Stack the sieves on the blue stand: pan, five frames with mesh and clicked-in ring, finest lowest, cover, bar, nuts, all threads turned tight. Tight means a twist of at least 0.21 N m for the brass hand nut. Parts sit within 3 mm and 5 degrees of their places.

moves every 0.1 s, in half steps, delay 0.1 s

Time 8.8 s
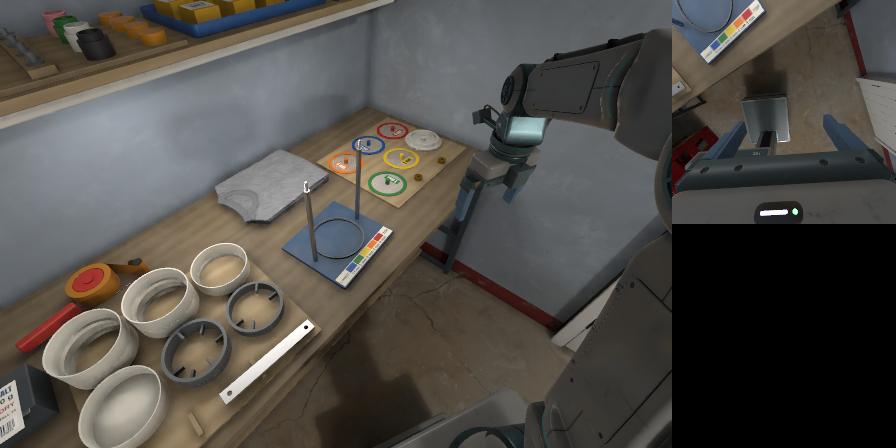C546 R571608363501600501593499537110e557522280

hold
R500494500
R500482500e500482500
R500464500e500464500
R500450500e500452498
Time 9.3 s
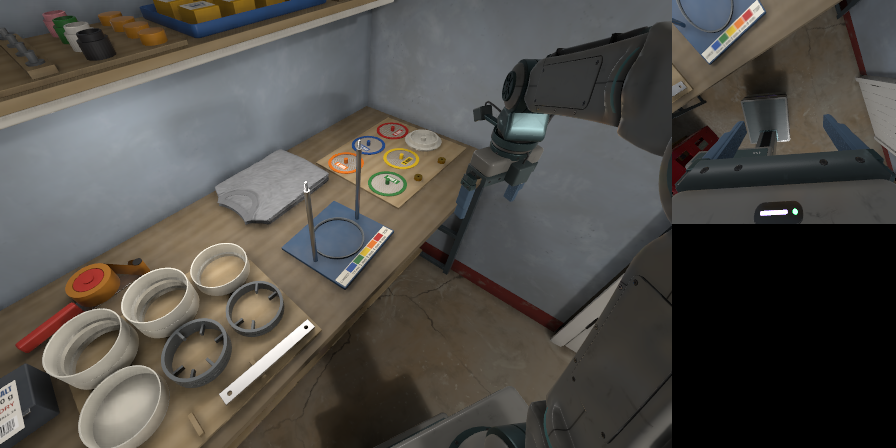C546 R571605363501600501593499537110e557522280

R500446500e500454498
R500450500e500456498
R500454500e500456500
R500458500e500456500
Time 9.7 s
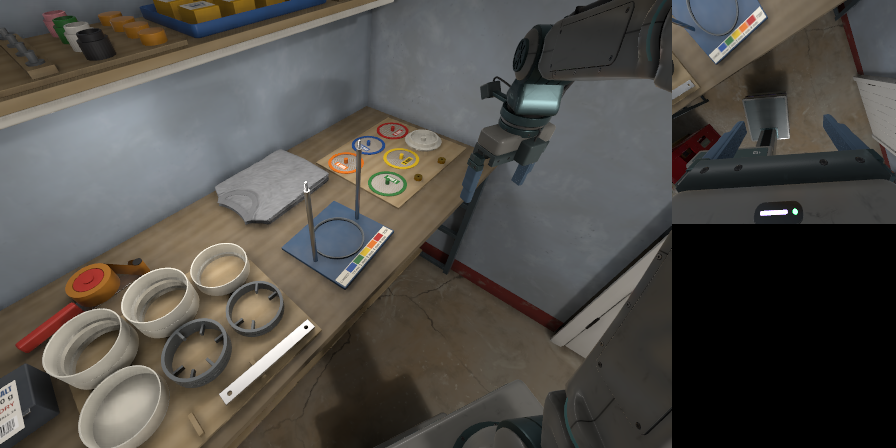C546 R571595363501600501593499537110e557512279

R500464500e500456502
Re499468504
hold
hold
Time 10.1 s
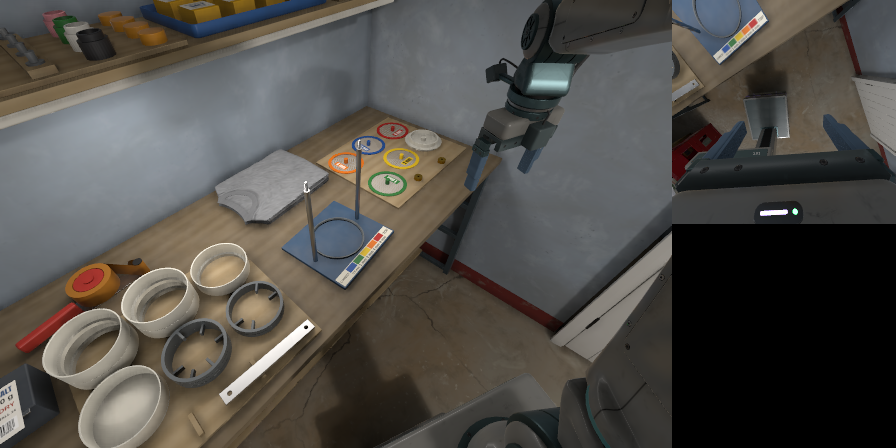C546 R571589363501600501593499537110e557504280

R500498500
hold
hold
B502500501
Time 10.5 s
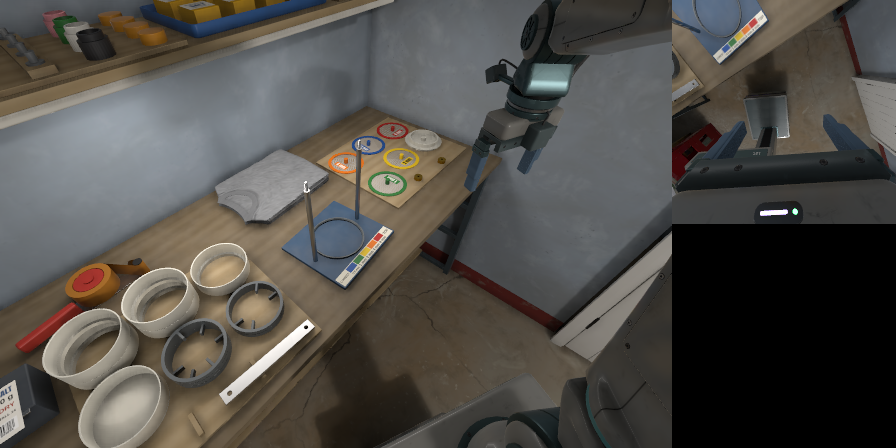C546 R571589363501600501593499537110e557504280

B512500505
B527500511
B543501517
B554501521
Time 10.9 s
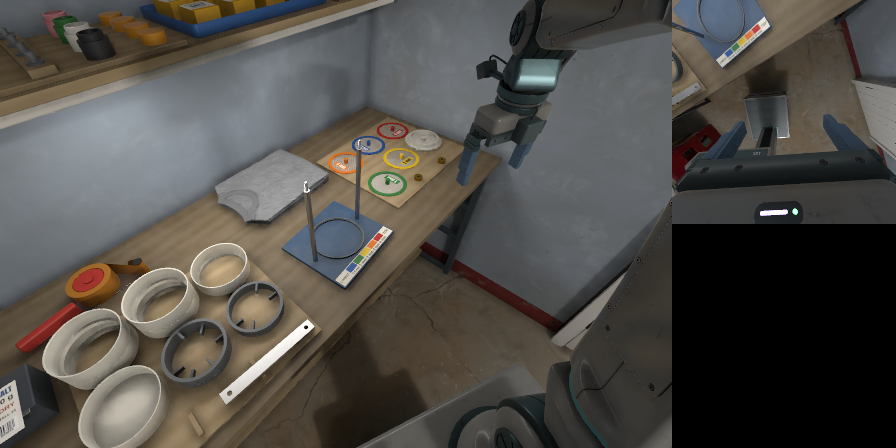C546 R567589369500600501592499538110e555504284

B560501523
B559501522
B552501520
B541501516
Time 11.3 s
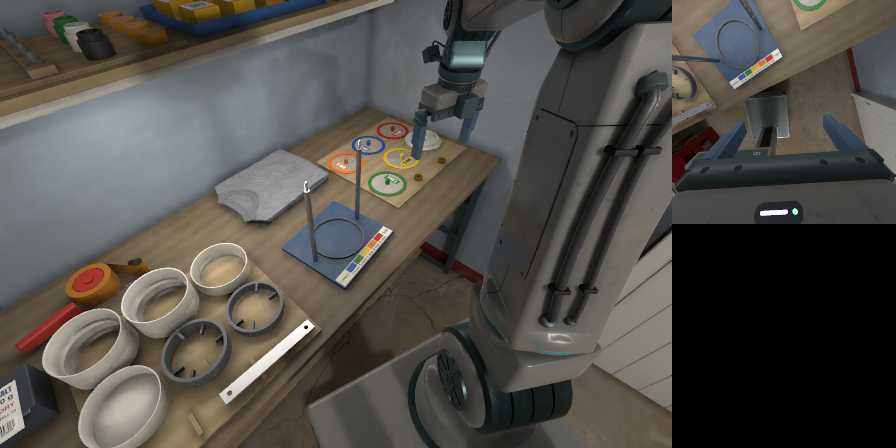C546 R549589391501600501590499544110e544504304

B525500509
hold
hold
hold
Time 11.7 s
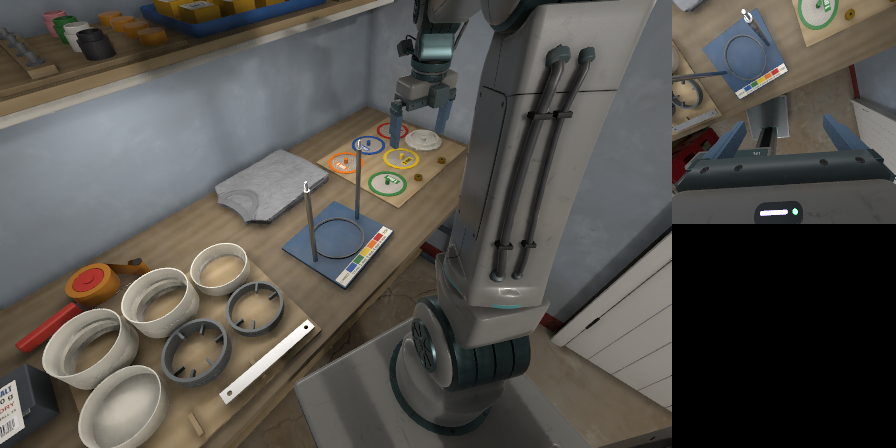C546 R542589399501600501589499546110e537504315

hold
hold
hold
hold
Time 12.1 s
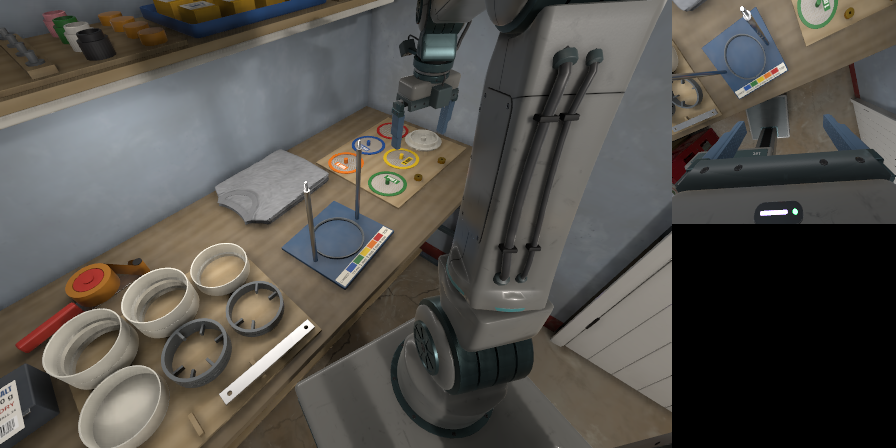C546 R543589399501600501589499546110e537504314

hold
R483500490500500500460
R465500477500500500460
R443506462500500500460
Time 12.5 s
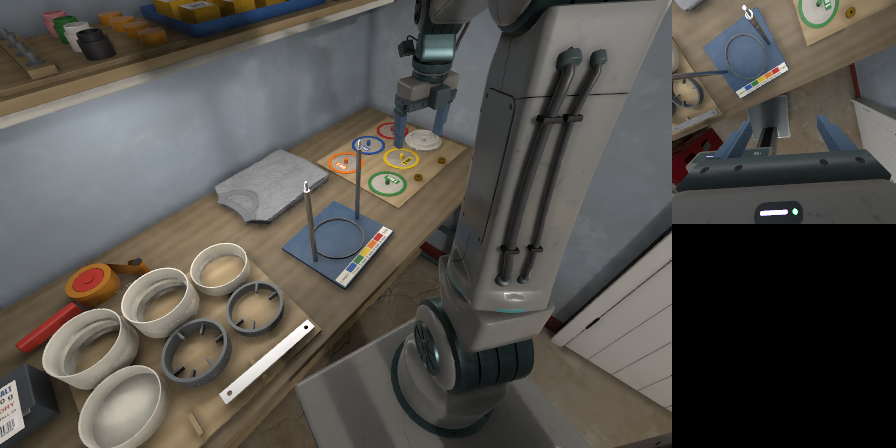C546 R541589397500600501589499546077e537503314

R430516454500500500460
R416526448500500500460
R409532441500500500486
R406534438
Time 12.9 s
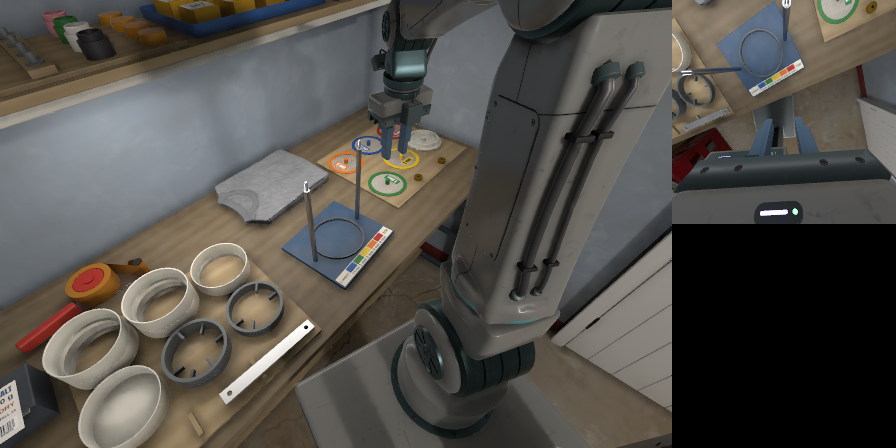C546 R526593388500600501589499546030e537502307

R408536439
R407536441
R407538441498500500500
R407538441
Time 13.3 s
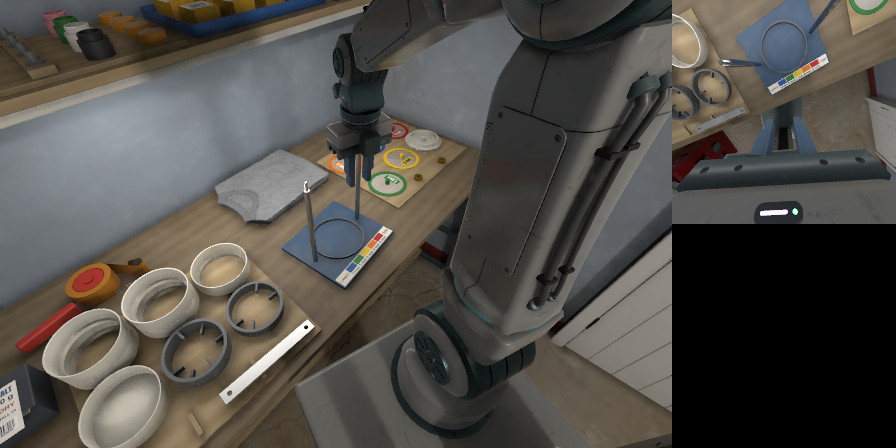C546 R507600376500600501589499546026e536502302

R407538441
R408538439
R408538439
R408538439
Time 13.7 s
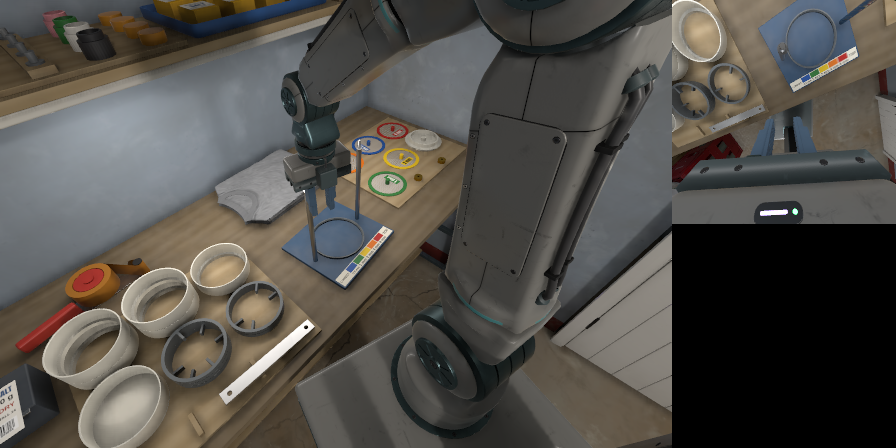C546 R488608364501600501589499546026e532502303

R410540439
R412542437
R416546434
R419548430
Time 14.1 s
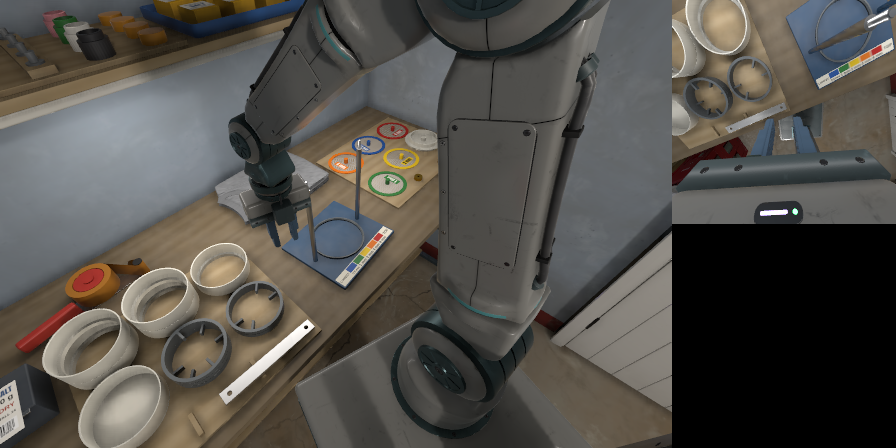C546 R469617351501600500589499546026e525503307

R423550431
R423550429
R423552429
R423552429
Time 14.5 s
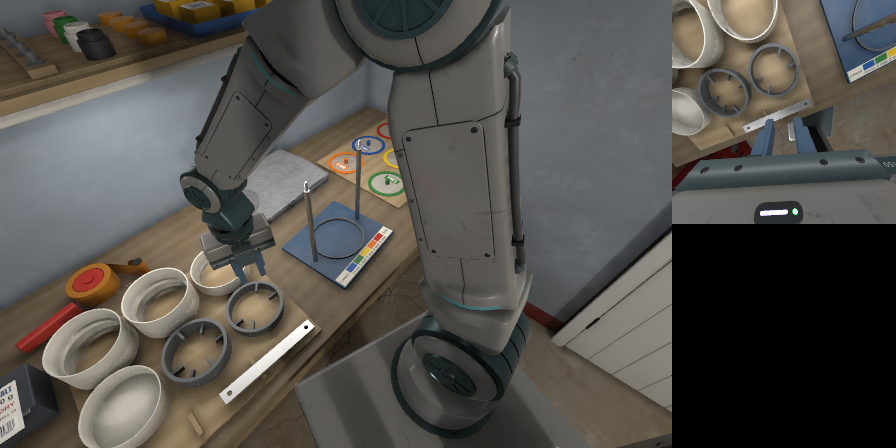C546 R453627337500600500589500546026e514507312

R423552429500504500500
R425552429500514500500
R425552429500526502500
R425552431500534502500
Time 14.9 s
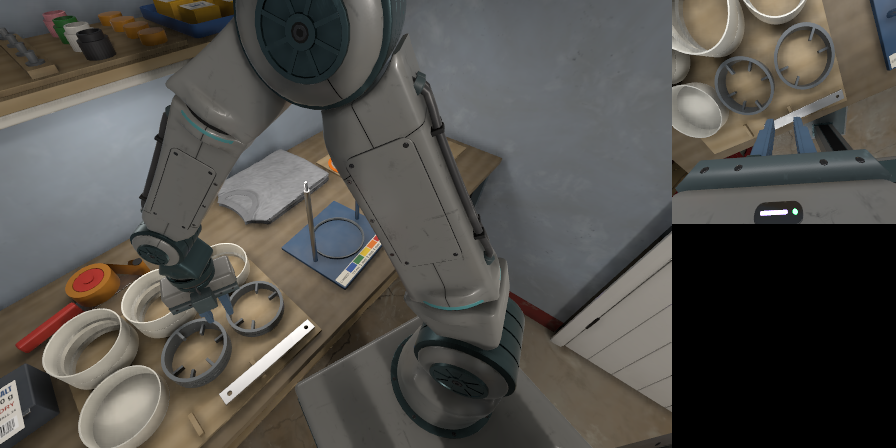C546 R438638322501600500592499540026e498513313

R425554431500536500500
R425556431500538500500
R427558431500538500500
R430556436502536502500
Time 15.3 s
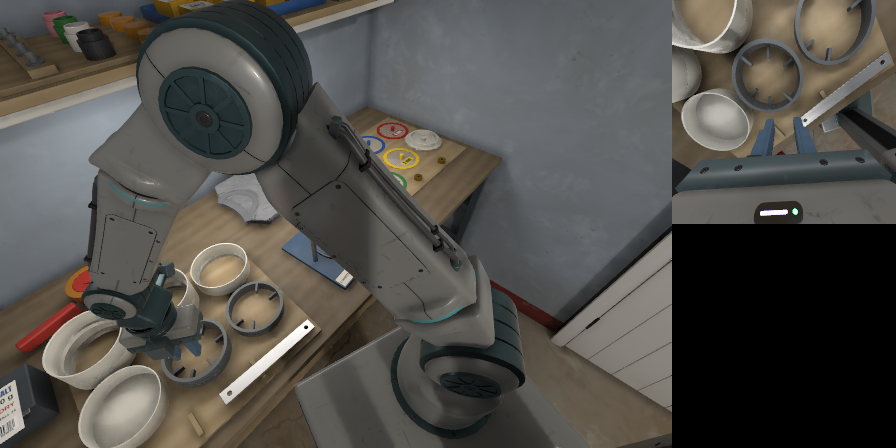C546 R422649308501600500599499516026e481522307

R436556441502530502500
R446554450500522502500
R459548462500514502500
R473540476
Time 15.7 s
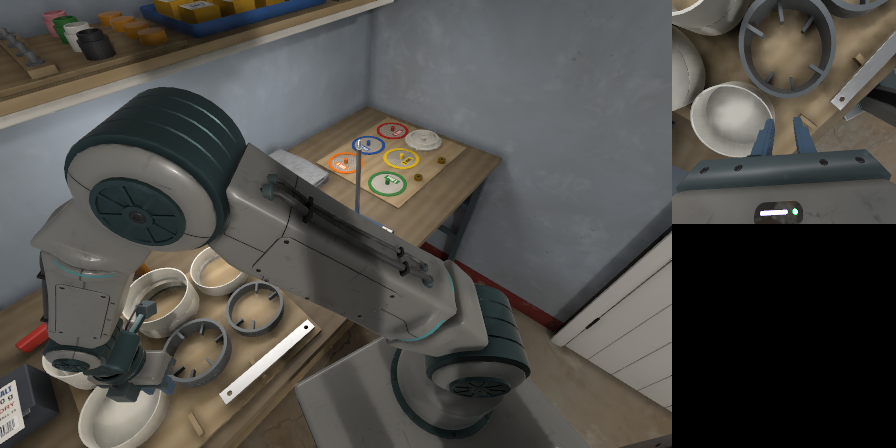C546 R410660297500600500600500496026e468533299

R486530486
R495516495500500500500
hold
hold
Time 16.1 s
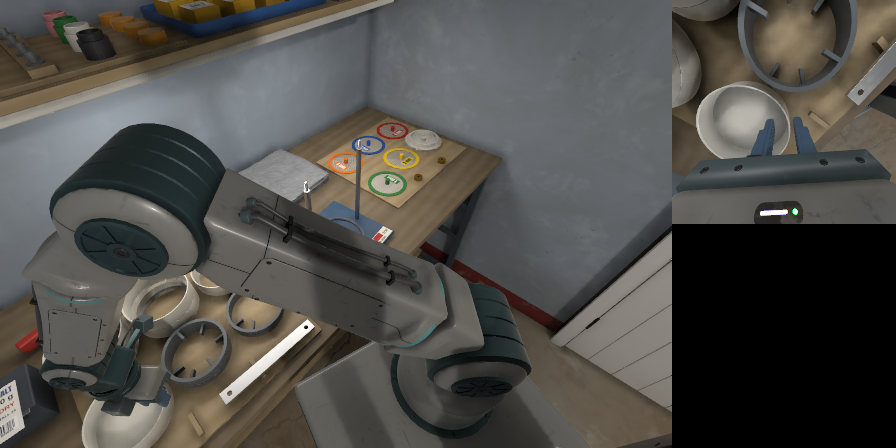C546 R407666294500600500600500494026e463539296

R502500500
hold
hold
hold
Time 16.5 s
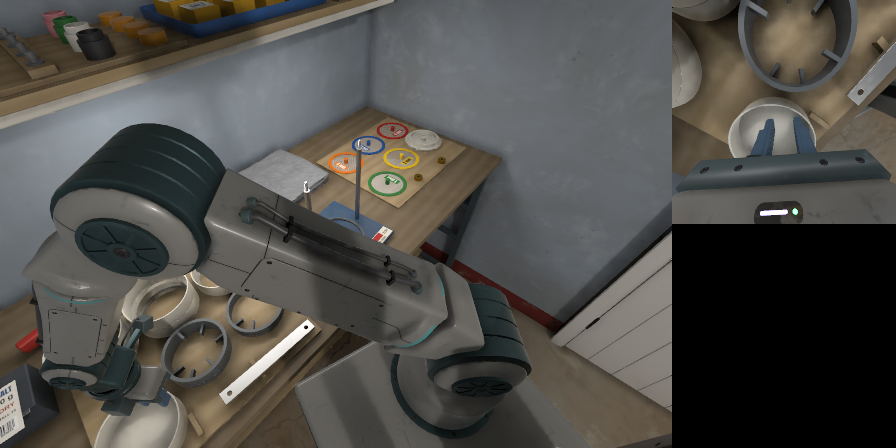C546 R407666294500600500600500495026e463539296

R502484498
R505468493
R517456482
R530458470
R542476459
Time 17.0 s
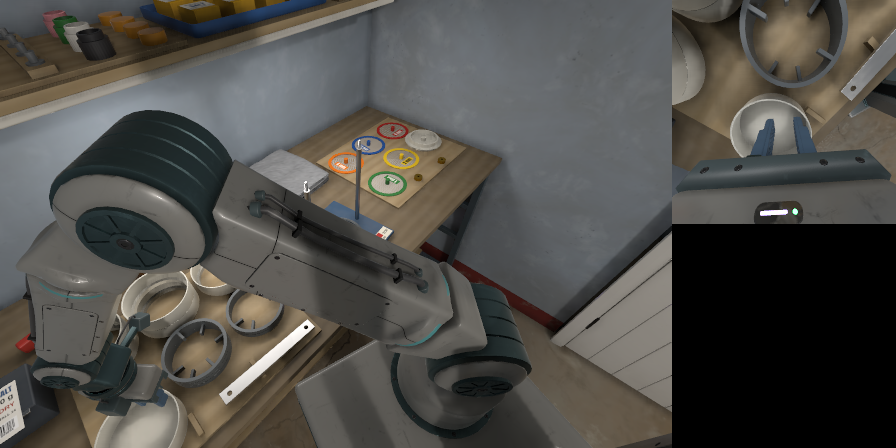C546 R408660292500600500600500495026e466535295

R545500454
R538524461
R524536475
R512538489
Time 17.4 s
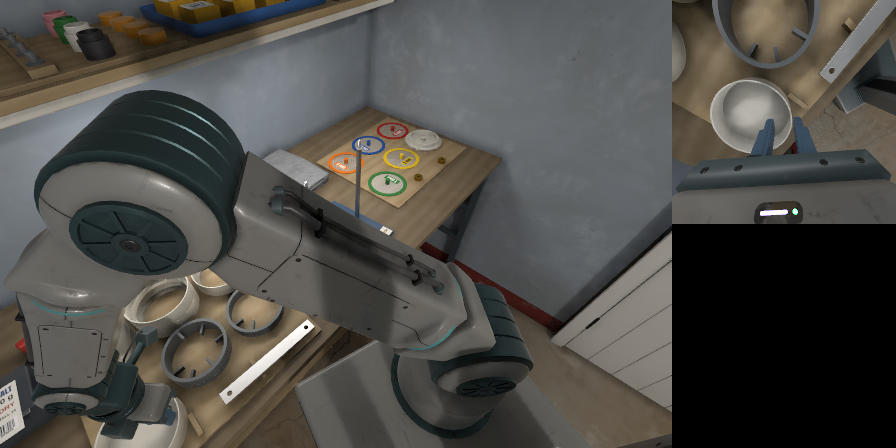C546 R416659284500600500600500495026e470531290

R505528497
R502514498
hold
R500500500
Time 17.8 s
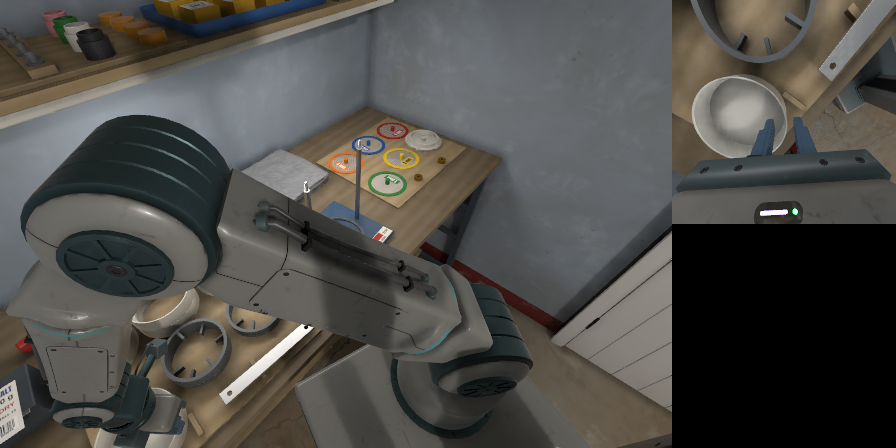C546 R418665282500600500600500495026e468534289

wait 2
R503510496
R505522493
R505536495
R502542498
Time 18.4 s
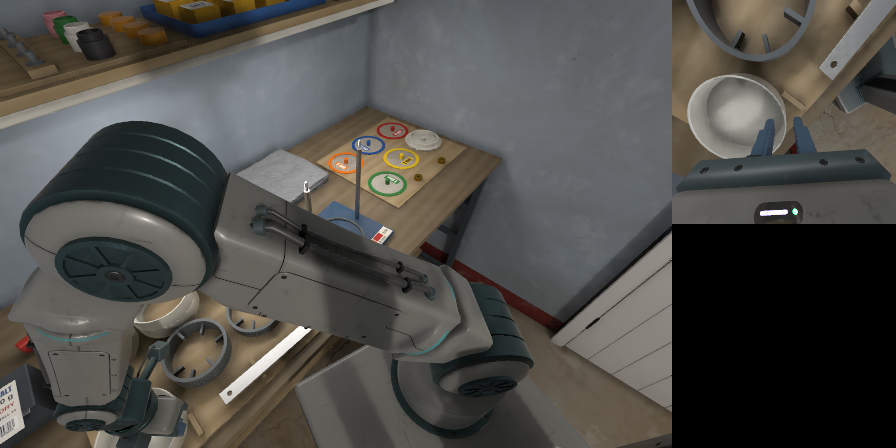C546 R418667282500600500600500495026e467535288

R500536500
R500524500
R500512500
hold
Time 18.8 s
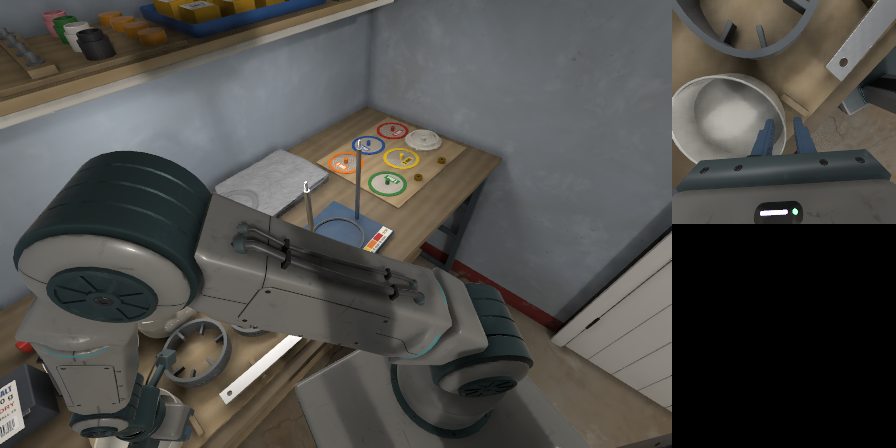C546 R418674281500600500600500495026e463540288

R500502500
R500500500500500500474
hold
hold
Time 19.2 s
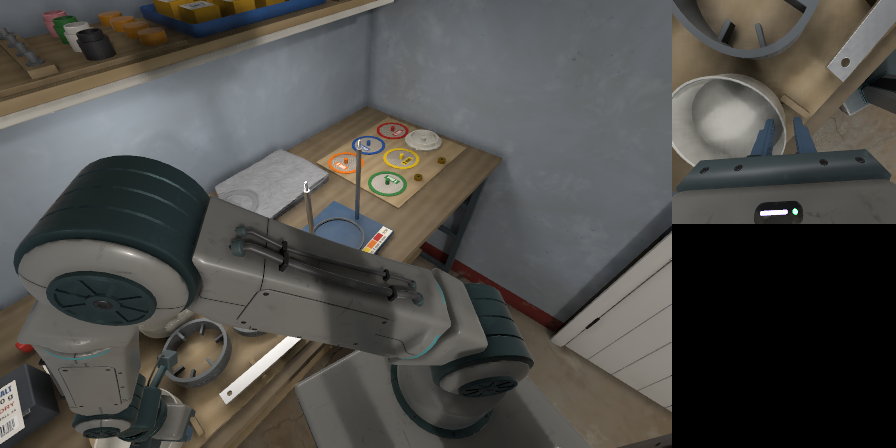C546 R418675282500600500600500495018e462540287

hold
hold
hold
R502480500
R504458503
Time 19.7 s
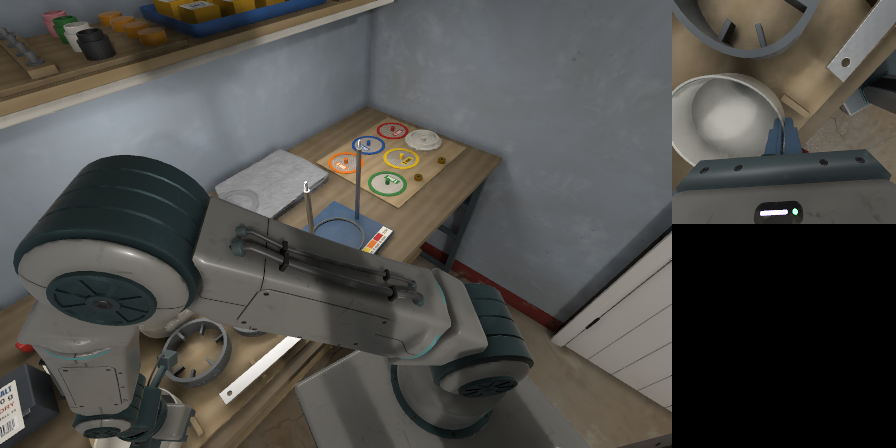C546 R418675282500600500600500495003e463540287

R509430507
R520418517
R538414534
R558420548
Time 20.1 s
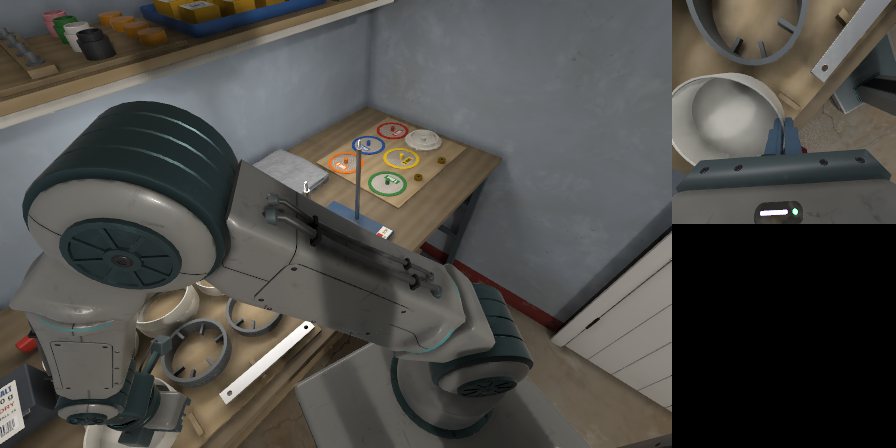C546 R421661284500600500600500495003e470531289

R572436561
R579452570e571448544
R585470574
R586478577
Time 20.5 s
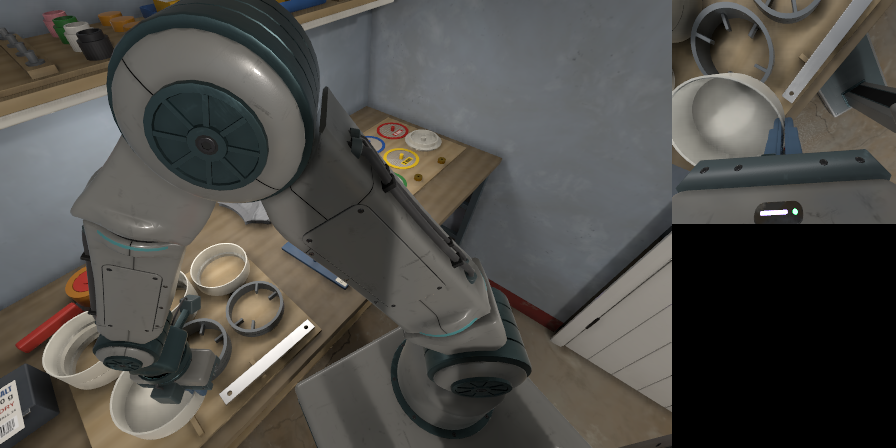C546 R436649296500600500600500495003e484519296

R586486577
R584492578500500500500
R584496580
R584498580
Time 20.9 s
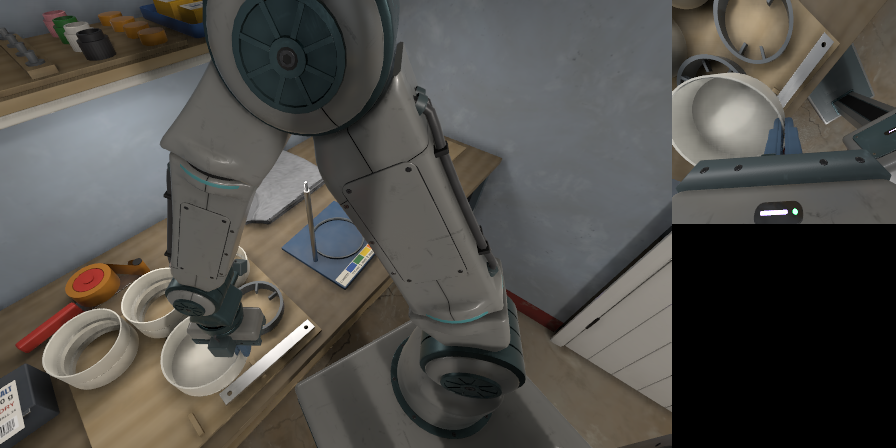C546 R453647312500600500600500495003e496512304

R581496582
R579496586
R577494587
R577492587500500500500
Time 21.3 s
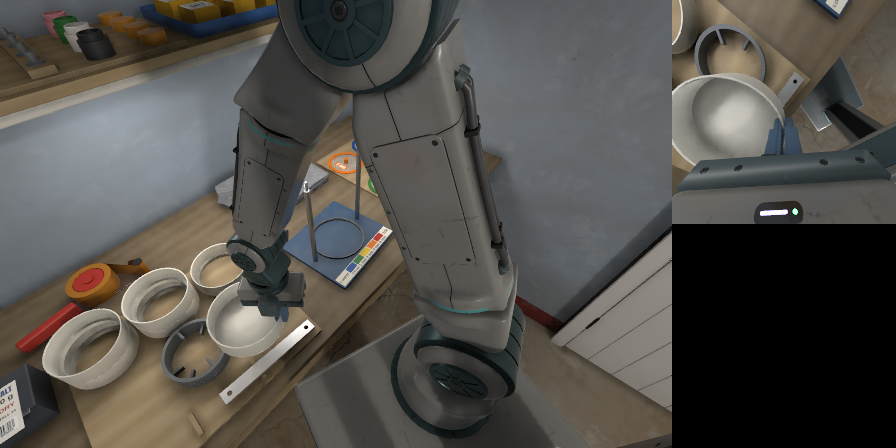C546 R470646329500600500600500495003e505509311

R579492582
R584496576
R589498571
R591500569
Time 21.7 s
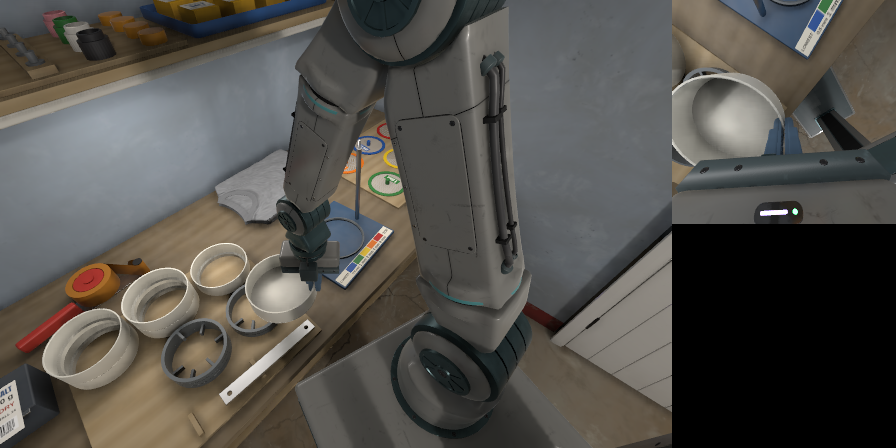C546 R486645345500600500600500495003e514508317

R594502568
R594504568
R591506571
R589508573
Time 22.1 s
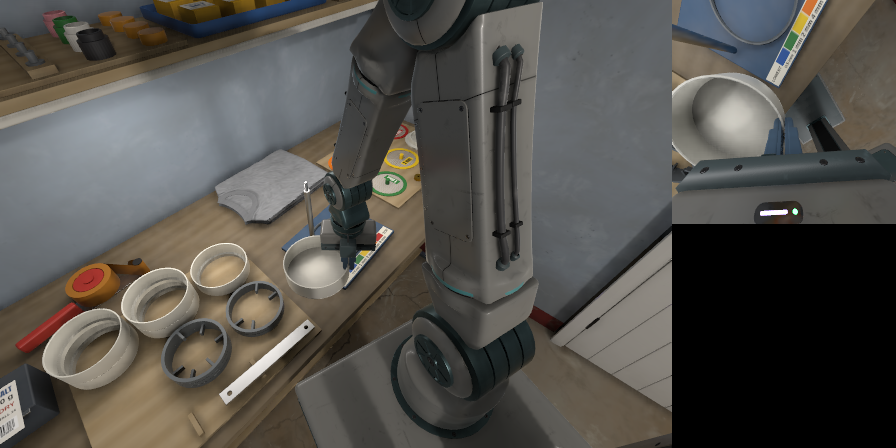C546 R506646359500600500600500495003e523508324

R584510578500500502500
R579514582
R566520592e537528568
R547526599e526536572
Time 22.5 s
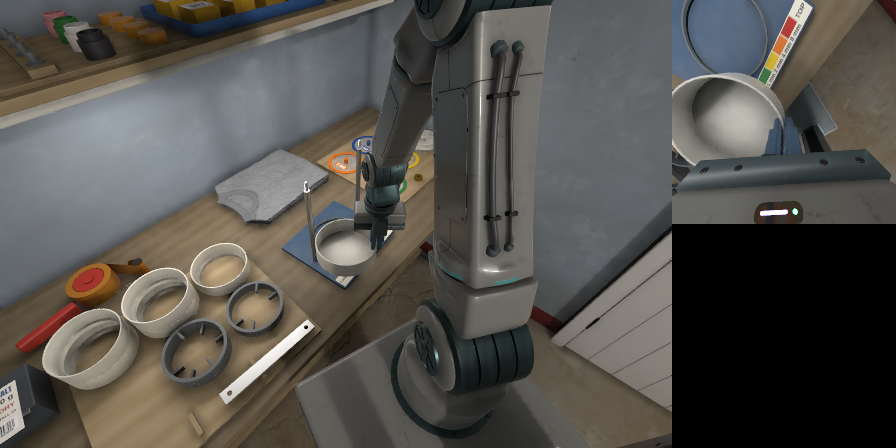C546 R523648375500600499600500495003e531511334

R518534603e509546578
R490540602e493554576
R467544592e480556572
R454546580502500500500e473556565
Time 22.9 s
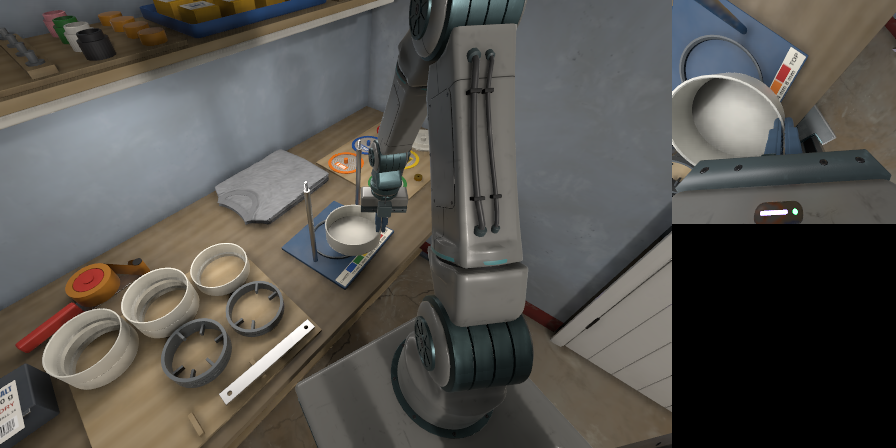C546 R526656396500600499600500495003e533520349

R453546562
R459544545
R472538526
R484530512
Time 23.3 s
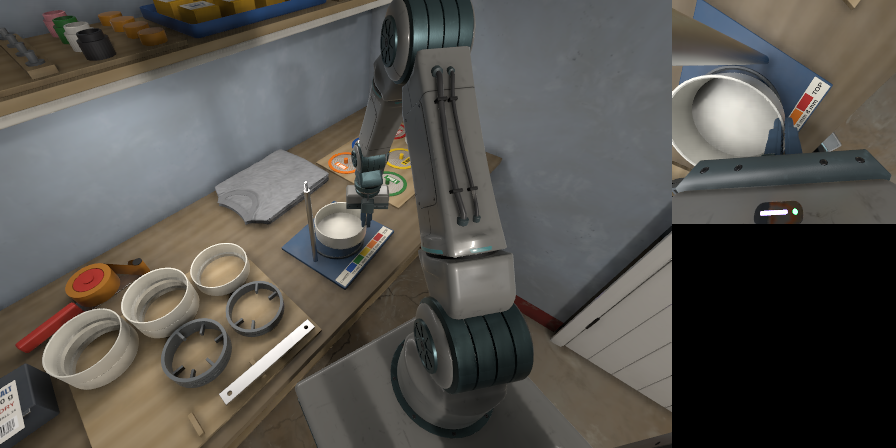C546 R517665407500600500600500495003e528531361

R494516503
hold
hold
hold
R500502500
